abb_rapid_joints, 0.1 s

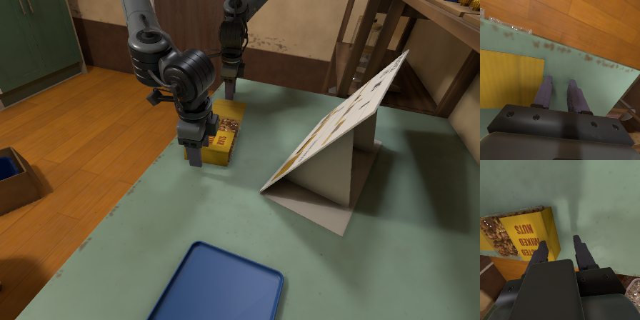R joints -1 -4 2 76 -40 -85 -18, 349 -147 48, -20 13 -97, 80 -55 -24, 52. L joints -26 17 -61 93 34 -72 87, 18 77 17, -16 11 -98, -81 55 19, 32. Torso joints 662. Base. Camera 825 -298 432, -68 37 -63, 42 90 8
T_ROB_R: MoveAbsJ [-1.0,-4.5,2.2,76.0,-39.7,-85.5,-18.3], vmax, fine, tool0;
T_ROB_R: g_MoveTo 51.9;
T_ROB_L: MoveAbsJ [-26.4,17.3,-60.7,93.0,34.0,-72.3,86.5], vmax, fine, tool0;
T_ROB_L: g_MoveTo 31.7;
Set_torso [662.1];
Set_base [0.0,0.0,0.0];

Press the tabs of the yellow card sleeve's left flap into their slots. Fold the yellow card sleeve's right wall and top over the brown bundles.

T_ROB_R: MoveAbsJ [-1.3,-3.7,0.8,76.0,-39.0,-84.4,-17.7], vmax, fine, tool0;
T_ROB_R: g_MoveTo 51.6;
T_ROB_L: MoveAbsJ [-25.5,16.7,-60.9,92.7,34.2,-73.0,86.3], vmax, fine, tool0;
T_ROB_L: g_MoveTo 32.3;
Set_base [-0.2,-0.1,0.0];
